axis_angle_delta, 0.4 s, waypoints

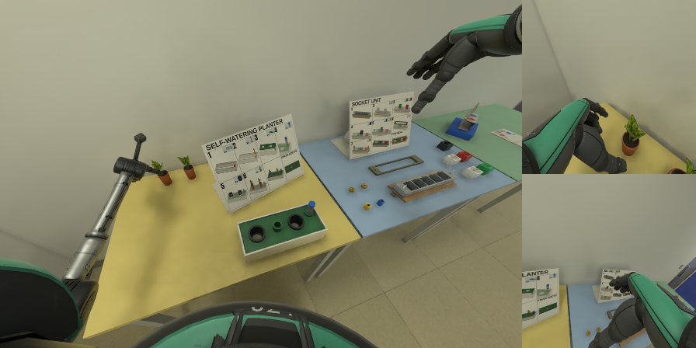R 476 -269 514, 29 17 -94, 93 -27 24, 96, tips 15 -12 123, 21 106 124, 4 106 125, -13 107 122, -28 104 102. L 542 512 138, 56 -4 -83, -8 -100 0, 56, tips 15 1 124, 15 -96 126, 6 -44 74, -10 -40 66, -22 -39 59. Base. Head 5 46. Camera 88 7 648, 68 6 -73, 9 -100 0

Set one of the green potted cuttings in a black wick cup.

right position: 0.0 0.0 0.0; thumb: 0.0 0.0 0.0
left position: 3.2 -0.3 -3.1; rotation: 0.53 -0.79 0.32 0.3; gripper: 5.6; index: 0.0 0.0 0.0; middle: 0.0 0.0 0.0; ring: 0.0 0.0 0.0; little: 0.1 -0.1 -0.1
